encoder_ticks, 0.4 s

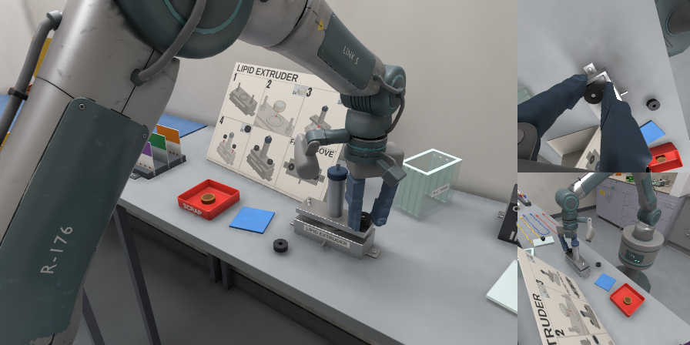R joints 28 32 88 0 60 -50, 556 -280 74, 0 0 -100, -38 92 0, 28. Torso joints 31. Camera -7 -267 473, 84 26 -47, 28 -96 -4
2366,2415,3050,2046,2727,1474,28,31

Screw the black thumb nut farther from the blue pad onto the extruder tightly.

2365,2413,3052,2052,2725,1552,43,32
